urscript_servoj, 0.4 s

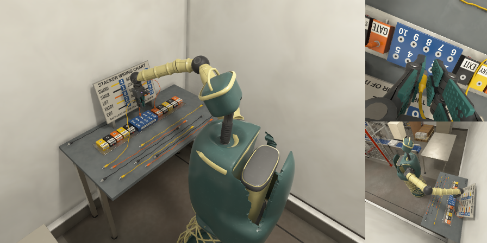R joints 116 36 41 73 -60 -71 27, 895 -376 1039, -4 -5 -100, 7 100 -5, 14. Torso joints 725. Base. Camera -263 829 2212, 42 -65 -63, -83 -55 1
servoj([2.0185, 0.6206, 0.7228, 1.2781, -1.0493, -1.2332, 0.4705])
rq_move(224)
set_torso([0.725])
set_base([0.000, 0.000, 0.0000])

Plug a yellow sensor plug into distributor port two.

servoj([2.0609, 0.6489, 0.6061, 1.5060, -1.3835, -0.7667, 0.8636])
rq_move(255)
set_base([0.000, 0.000, -0.0003])
